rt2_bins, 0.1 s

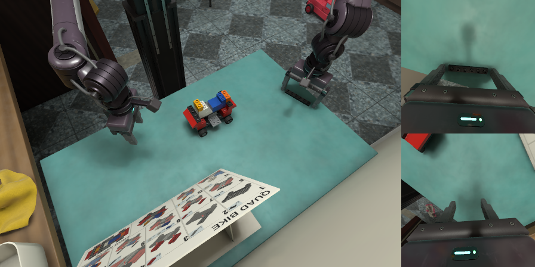R 285 -260 97, 0 0 -100, 78 -62 -1, 59. L 421 280 16, 1 0 -100, -96 -28 -1, 110. Base. Camera 651 -261 644, -41 24 -88, 54 84 -2

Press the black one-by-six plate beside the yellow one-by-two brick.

0 128 128 128 128 128 128 117 128 128 127 128 128 128 0 128 128 128
